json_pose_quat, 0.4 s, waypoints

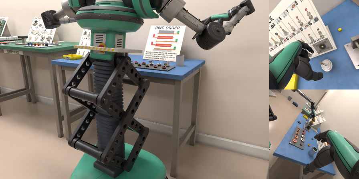R 464 -310 981, 0 43 -90, 0 90 43, 96, tips 15 -12 123, 21 106 124, 4 106 125, -13 107 122, -28 104 102. L 440 522 877, -2 -2 -100, -94 -34 2, 48, tips 15 -4 125, 15 -90 125, 7 -43 74, -10 -40 66, -22 -39 60. Base. Camera -785 -745 1049, 76 58 -30, 61 -79 -1
{"right": {"position": [0.464, -0.310, 0.981], "rotation": [0.001, -0.002, 0.976, 0.219], "gripper": 0.096, "thumb": [0.015, -0.012, 0.123], "index": [0.021, 0.106, 0.124], "middle": [0.004, 0.106, 0.125], "ring": [-0.013, 0.107, 0.122], "little": [-0.028, 0.104, 0.102]}, "left": {"position": [0.440, 0.522, 0.877], "rotation": [0.012, 0.820, -0.573, -0.001], "gripper": 0.048, "thumb": [0.015, -0.004, 0.125], "index": [0.015, -0.090, 0.125], "middle": [0.007, -0.043, 0.074], "ring": [-0.010, -0.040, 0.066], "little": [-0.022, -0.039, 0.060]}, "base": [0.000, 0.000, 0.000]}

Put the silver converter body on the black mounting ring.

{"right": {"position": [0.463, -0.310, 0.981]}, "left": {"position": [0.438, 0.490, 0.877], "rotation": [0.013, 0.819, -0.573, -0.001], "thumb": [0.015, -0.004, 0.124], "little": [-0.021, -0.039, 0.059]}, "base": [0.001, 0.029, 0.000]}
